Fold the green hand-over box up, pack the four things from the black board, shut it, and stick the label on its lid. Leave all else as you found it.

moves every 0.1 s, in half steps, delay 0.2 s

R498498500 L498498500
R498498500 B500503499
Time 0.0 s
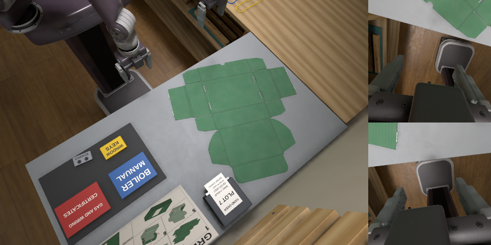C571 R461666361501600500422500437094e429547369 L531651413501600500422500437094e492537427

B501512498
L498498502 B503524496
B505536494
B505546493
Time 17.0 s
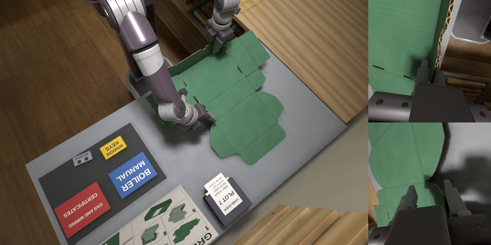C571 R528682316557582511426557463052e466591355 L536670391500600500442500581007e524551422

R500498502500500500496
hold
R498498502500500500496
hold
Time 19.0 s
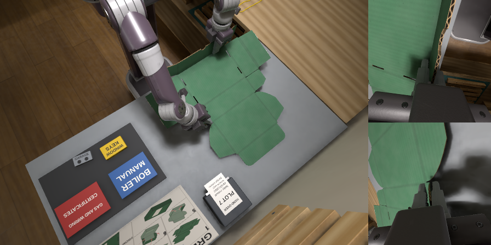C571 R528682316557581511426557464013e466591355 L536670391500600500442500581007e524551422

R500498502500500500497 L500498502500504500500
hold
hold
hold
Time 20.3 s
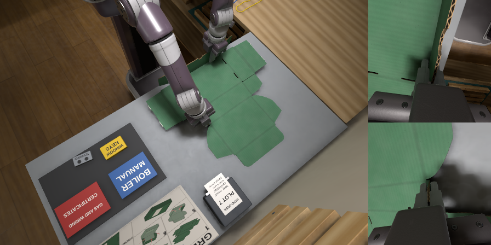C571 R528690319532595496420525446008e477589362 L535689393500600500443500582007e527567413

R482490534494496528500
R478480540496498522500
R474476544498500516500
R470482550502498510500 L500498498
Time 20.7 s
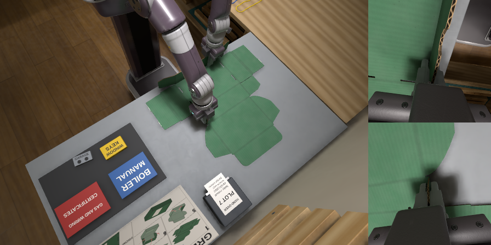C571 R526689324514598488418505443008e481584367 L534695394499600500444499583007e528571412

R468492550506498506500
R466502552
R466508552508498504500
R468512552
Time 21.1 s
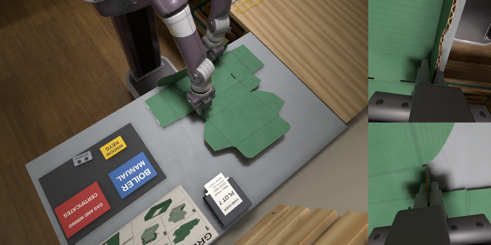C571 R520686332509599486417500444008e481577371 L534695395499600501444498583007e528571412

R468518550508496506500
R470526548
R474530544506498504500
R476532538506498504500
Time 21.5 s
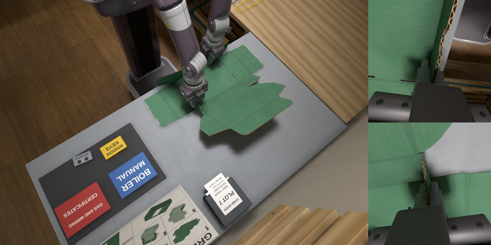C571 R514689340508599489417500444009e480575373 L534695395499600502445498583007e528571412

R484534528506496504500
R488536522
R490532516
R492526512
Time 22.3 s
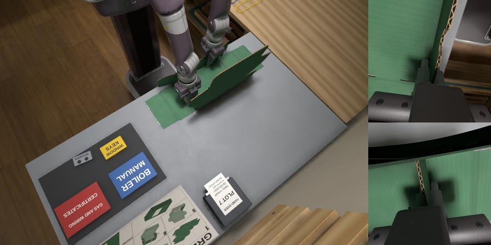C571 R510697347507599490418500443007e481579373 L534695394500600501444499583007e528571412

R494500510
R492500514
R490502518
R490506518 L500498494498496498500
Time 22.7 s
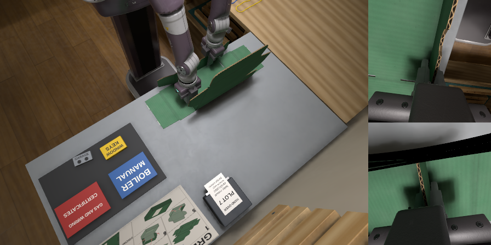C571 R510697347507599491418500443007e481578374 L534695394499600501444499583007e528571412

R492510514
L502498492
hold
hold
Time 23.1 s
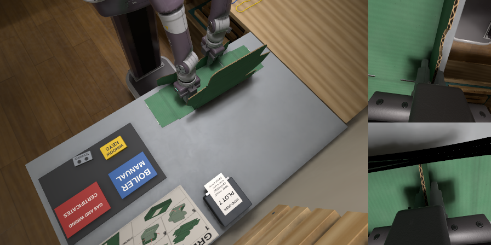C571 R510697348507599490418500443008e481578374 L534695395499600501445498583007e528571412

R494508512
R494504512
R492502512
R492498512
R492498514
hold
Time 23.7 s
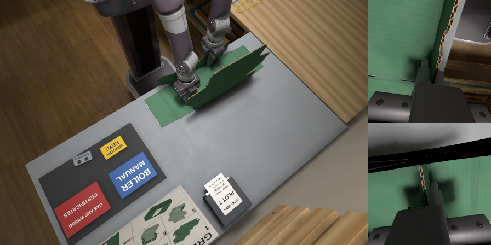C571 R509697348507599491417500444008e481578374 L534695395499600502445498583008e528571412

R494500514
hold
hold
R496502510
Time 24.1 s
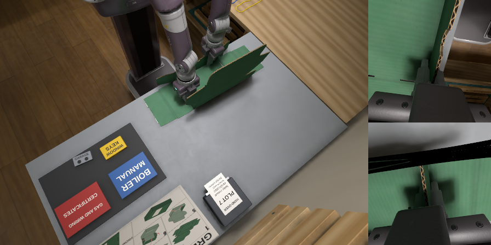C571 R509696349507599491417500444008e481577374 L534695395499600502445498584008e528571412

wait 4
R496502510 L502498492
R496506510 L502498494
R496510510 L502498496
R496510510 L502498496496494498540
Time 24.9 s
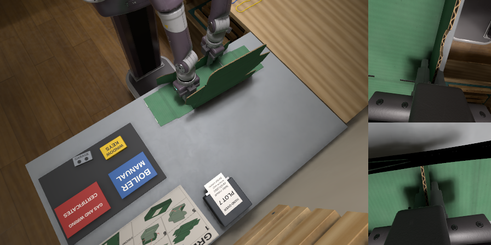C571 R509697349506599491417500444008e481578374 L534695395499600502445498584008e528571412

L502498496498494498540
L500498498498494498538
R496512506
L506498506500498500503
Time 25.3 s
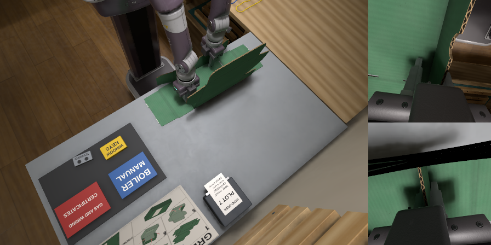C571 R509697349507599491418500443007e481578374 L534695394500600501444499583048e527571412

L536498526500502500500
L568496548500506500500
L582494565500508500500
L586494571500506500500
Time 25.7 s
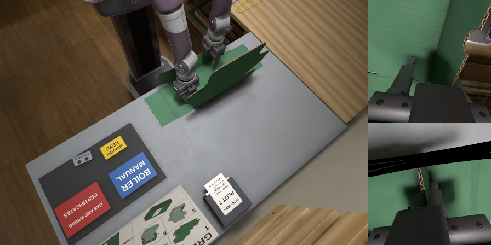C571 R509697349507599491418501443007e481578374 L539695398500600500444500583054e534570415

L588496569
L582498567500502500491
L552498570
L516498578500500498475
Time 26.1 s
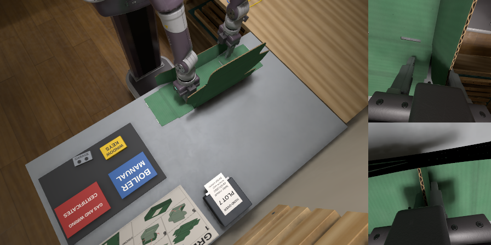C571 R509697349507599491418501443007e481578374 L557694413499600500447500585054e549569426

L477498584
L448498578
L428498522
L426498464
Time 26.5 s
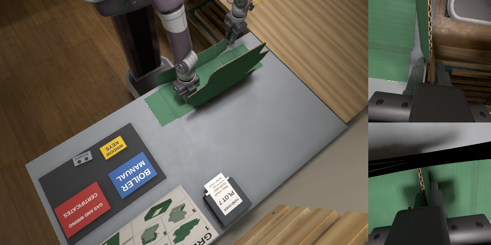C571 R509697349507599491418500443007e481578374 L558695430500600500447500585024e553568435

L448498438
L482498438502500500511
L520498442
L544500444500500500532
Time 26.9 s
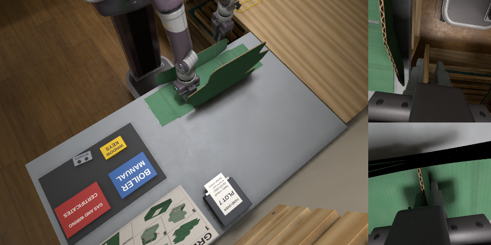C571 R509697350507599491418501443007e481578374 L546694423500600500447500585024e543568425

L532498434
R494512504 L502498422
L467500420
R498512510500496502495 L442504426498506500480
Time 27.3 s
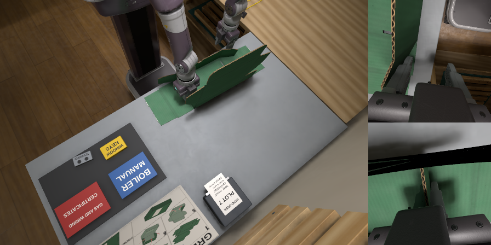C571 R509697349507599492417501444009e481578374 L552694413500600501446499584063e544569422

R498500498500500500495 L498498498500502500500
R498500498502500500495 L498498500500502500505
L498498498500502500500
hold
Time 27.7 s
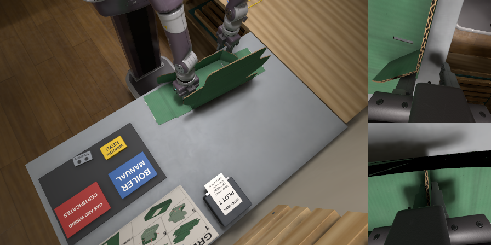C571 R508697349506599492416501445008e481578374 L552694408501600501444500583042e542569420

L496498502
L500498500500504500469
R498504502 L512500498498508502500
R498508502 L520502498498512502519
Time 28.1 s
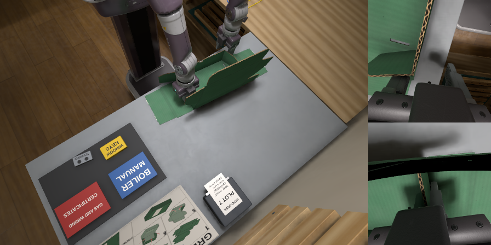C571 R508697348507600493417501445007e481578373 L552694408501600501445500584060e542569421

R498512502 L524502496498514500500
R498514502 L520500490498512500500
L506500476
L490500464
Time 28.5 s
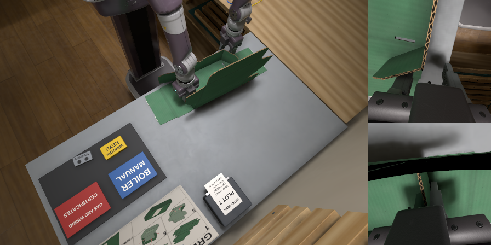C571 R508697348507599492417501444007e481578373 L557694407500600499452500588064e546570421

L480498464
L478498470
L476500476
L474500480500500500492
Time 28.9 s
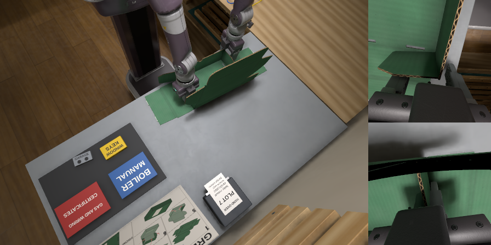C571 R508697348507599492417501444007e481578373 L555694400500600499454501589064e542571417

L472498482
L470498484500500502486
L472500486
L472500488500500500483
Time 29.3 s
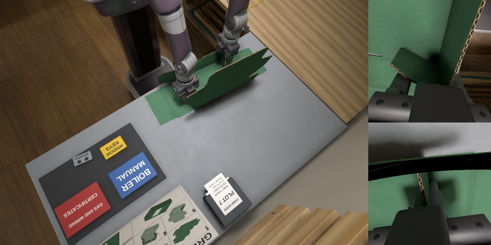C571 R508697348507599492417501444007e481578373 L550694396500600500453501589056e539571415

R498516504 L468500486
L466500482498500498490
R500516508500498498500 L470500482498500496490
L476500482498500496490
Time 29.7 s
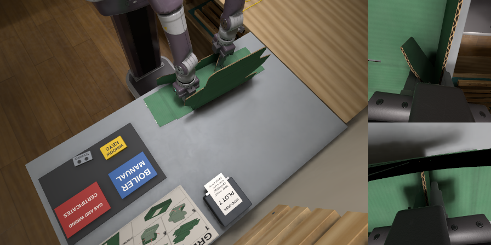C571 R508697347506600492417500445009e480578372 L544694396498600500453499588025e535570414

hold
L498500478496502496540
L510500478496504494540
L526500484496502494540
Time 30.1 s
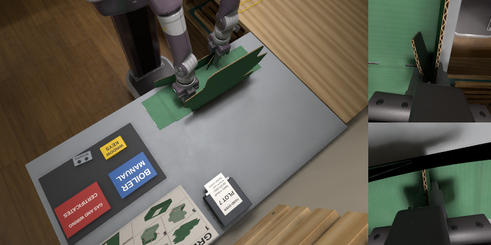C571 R508697347505600492416500446009e480578372 L541694397497600501452498588019e534570413

L548500512500500498515
L564498528
R498516510 L564498542498502500500
L550500542
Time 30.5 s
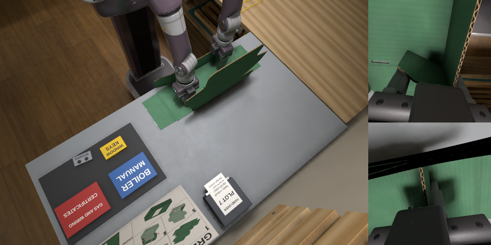C571 R508697347506600492416501446008e481578373 L548694396499600500453499588064e539571415

L524500526
L506498508
L500498502
hold
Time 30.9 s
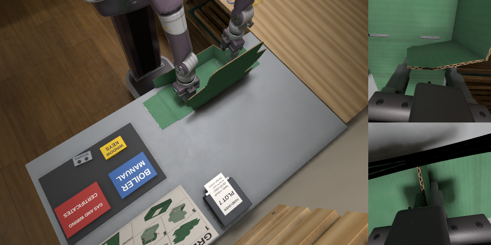C571 R509697348506599492417501445007e481578373 L556694403499600499454500589064e545570419

hold
L514500490500464500469
L528498480500430500460
L536498478502416500460
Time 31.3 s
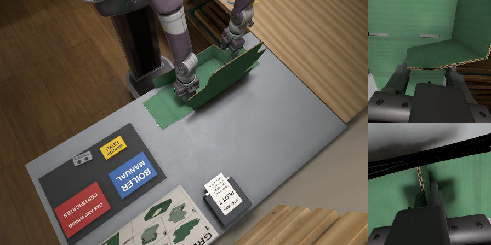C571 R509697348506599492417501445007e481578373 L557694403500600500451500587064e545571419

L538498478500416502466
L542496480490422510500
L548494480478428520500
L556492482468430528500
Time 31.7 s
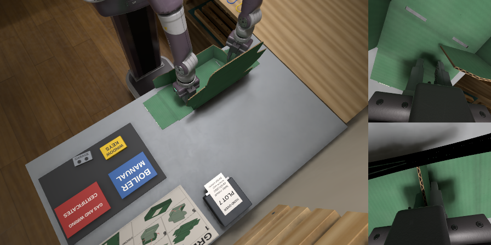C571 R509697348506599492417501445007e481578373 L565694398498600498410499543000e550573421

L562488478462432530500
L568486468460436526500
L570490456460446522500
L568496432458472504500
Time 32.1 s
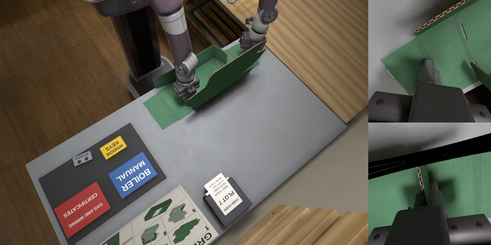C571 R509697348506599492417501445007e481578373 L577692394486595471402483494000e560578432

L557500414460494486500
L511500418472504482500
L462500436484506484500
L448498480492506488500
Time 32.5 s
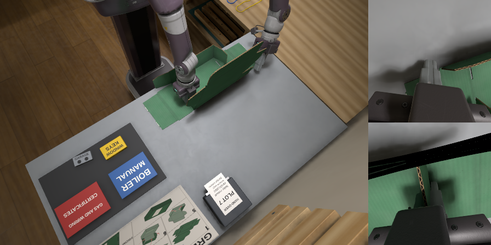C571 R509697348506599492417500445007e481578373 L590692379492582444404479483000e562588433

L452498524
L454498546502502496500
L450500550506500492500
L442500538516496488500
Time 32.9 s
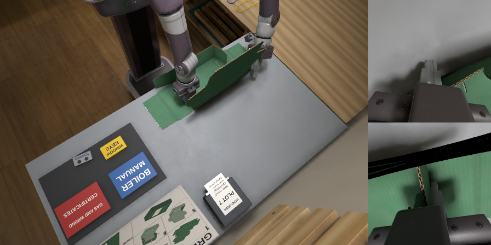C571 R509697348506599492417500445007e481578373 L581692377496580440402484486000e555586435

L436502524524486488500
L434500510528472492500
L432500500528458498500
L436500486524452498500
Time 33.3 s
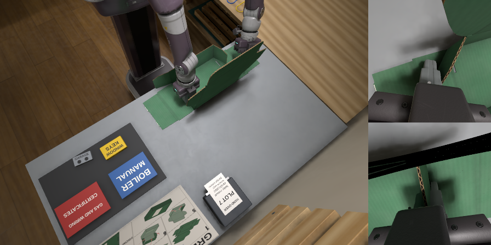C571 R509697348506599492417500445007e481578373 L569692384506587451403494477000e541580434

L440500472520454498500
L450498456514468502500
L460498444508482506500
L478498440
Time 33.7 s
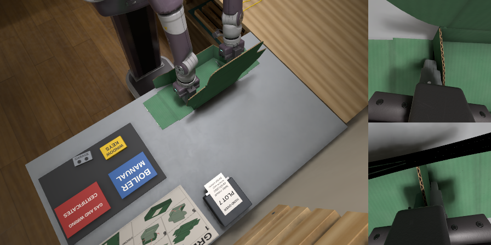C571 R509697348506599492417501445007e481578373 L556692380520593470416501446000e528578426

L490498444
L496498464
L500498492
L506496528
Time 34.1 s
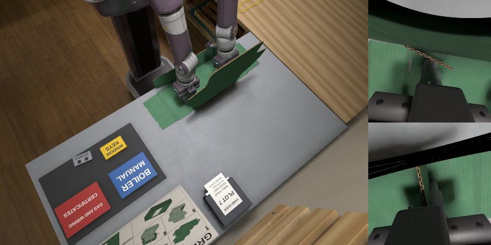C571 R509697348506599492417501445007e481578373 L552692368519595474419500442000e528577414

L514494560498502500500
L528494568492516500500
L544494562486530500500
L556492558484530504500
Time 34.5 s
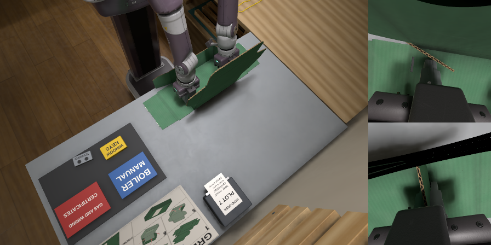C571 R509697348506599492417501445007e481578373 L554691375518594472417499444000e530576424

L564488556484524512500
L570486560484506528500
L572486568486490540500
L572484572488484546500
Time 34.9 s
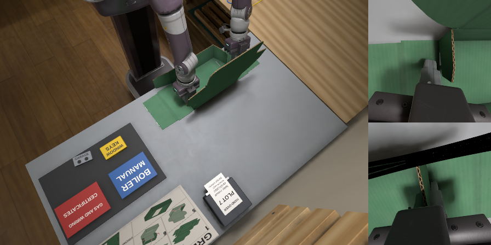C571 R509697348506599492417501445007e481578373 L567689388506590457408488462000e547574434

L572484572488484548500
L572484570490484548500
L568484566490484544500
L544490542494490528500
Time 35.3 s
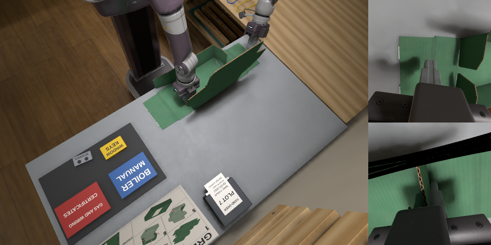C571 R509697348506599492417501445007e481578373 L581686402484584449420458456000e565574444

L514496514
hold
hold
L500500498
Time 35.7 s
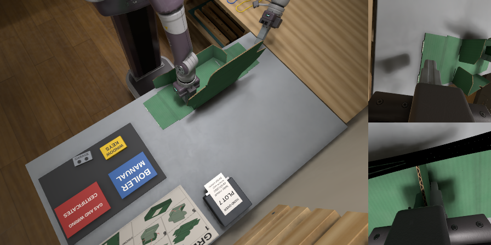C571 R509697348506599492417500445007e481578373 L590684412470577443434440454000e574580454

hold
R494514506504498494500 L500510500
R494512506510498488500 L498528504
R494510506512498484500 L498542506500498500500e516534500
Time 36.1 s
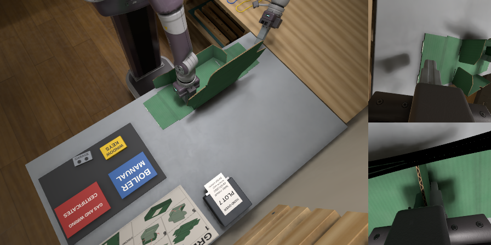C571 R509697348506599492417501445007e480578373 L590684411470577443434441454000e574581454

R494508504514500482500e486510492 L500546506e518536500
R496508504510500484500 L492536500
R496508502 L478516488
R496510502502500492500 L466502480
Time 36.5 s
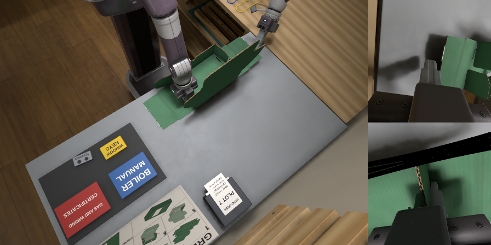C571 R509696349516599500418514445008e476578370 L590693412470577443435440453000e577588454

L462496476
R498510500498500498500 L470496480
R498514500492500506500
R498516500490500510500 L488480494500500500521
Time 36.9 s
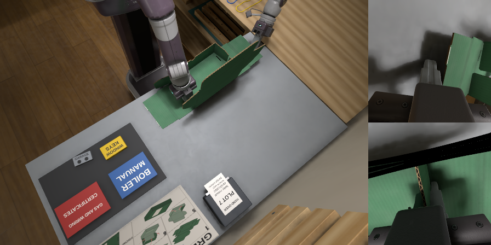C571 R508696349517599501418515445008e477577370 L584695408471577443435441453000e575586450

R500516500490500512500 L480448486
R500516500492500510500 L466430476500500500540
L452430466500500500537
L442442460
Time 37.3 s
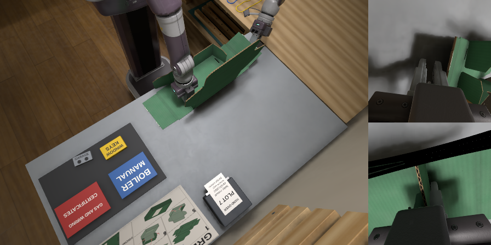C571 R508697348507599493417502444007e482577372 L581687406471577443435441453036e571577447

L436454454
L432470452
L432484450
L438496454502502500500
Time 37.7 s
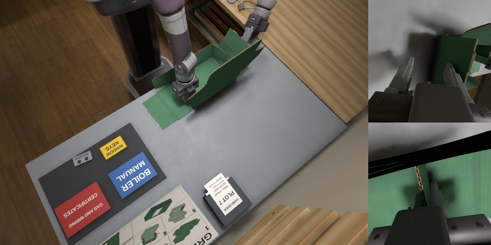C571 R508697348506599492417500444007e482577372 L570677398472577443435441452058e564568443

L444504462506504498500
L460506474506504496500
L480504486
L494500496
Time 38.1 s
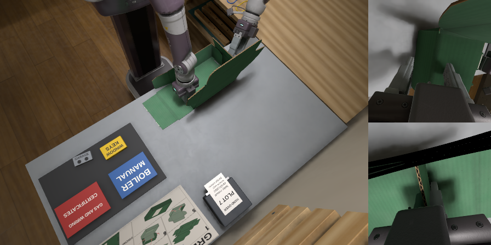C571 R508697348506599492417501444007e482577372 L556675388472579446433443451057e554565433

L498500498500500502500
hold
hold
L496500504502496500531
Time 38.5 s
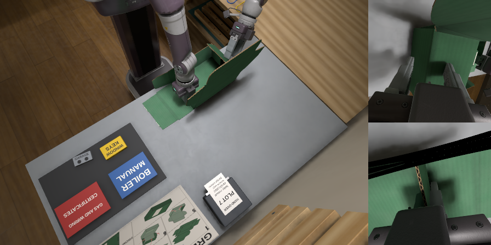C571 R508697348506599492417501444007e482577372 L555676387472580446433444451058e553565433

L476504530512476506500
L454508558522454512515
L442510570528446520500
L440508564528444526500
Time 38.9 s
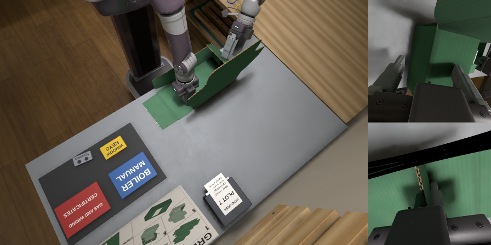C571 R508697348506599492417500444007e482577372 L551676391476582448442445440093e550562434

L446508544520446528500
L456506520512448526493e484500494
L466504502508454520500e484502486
L478504488506464514485e484502480
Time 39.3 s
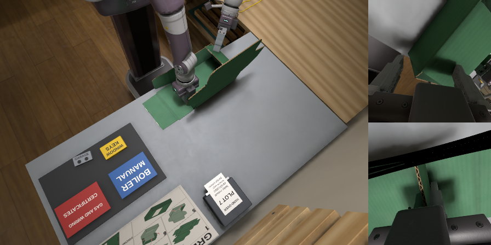C571 R508697348506599492417500444007e482577372 L540678402481586452483449416093e545560435

L496504476508488508500
L512504472514512502497
L516506476518520500500
L512510486522518500497
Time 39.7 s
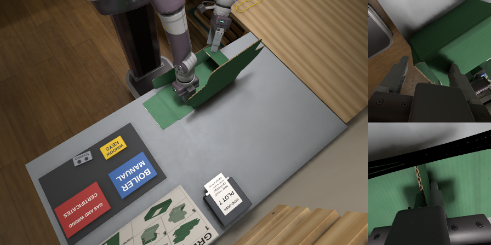C571 R508697348506599492417500444007e483577372 L536678400482587454504454412073e543559430

L506514494524512498500
L502518496526510496494
L502522498530508496500
L504524498532508496495
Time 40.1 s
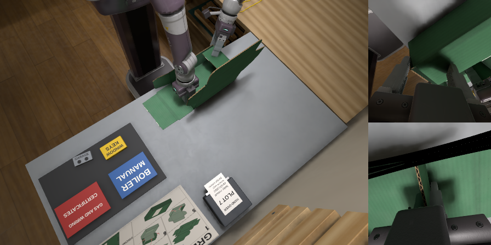C571 R508697348506599492417500444007e483577372 L538680398478593471494469405066e544558423

L508526500528514496500
L512528500522522494489
L522520494514542484500
L528518484506560474490
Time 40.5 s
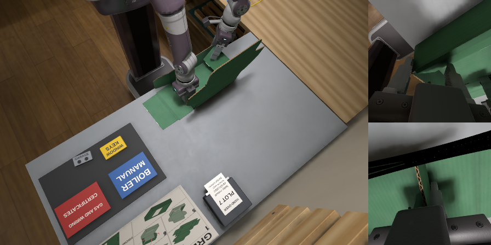C571 R508697348506599492417500444007e483577372 L538685399478597495484491402051e543561414

L530518474496568470490
L532522462488568472490
L530524460486562478500
L526528454484552482500
